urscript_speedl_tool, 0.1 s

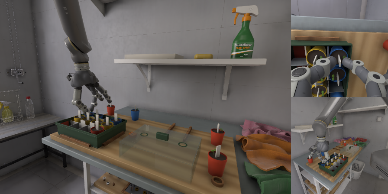R -260 188 658, 6 99 10, 47 -12 88, 12, tips 0 -19 176, 30 116 164, 0 16 178, -30 111 167. Base. Camera 294, 1 19 98, 100 -3 0

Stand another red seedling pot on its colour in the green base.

speedl(in_tool([0.001, 0.004, -0.018, 0.00, 0.00, 0.00]), a=5)
rq_move(233)
set_thumb([0.000, 0.000, 0.000])
set_index([0.000, 0.000, 0.000])
set_middle([0.000, 0.000, 0.000])
set_ring([0.000, 0.019, -0.014])
set_base([0.000, 0.000, 0.00])
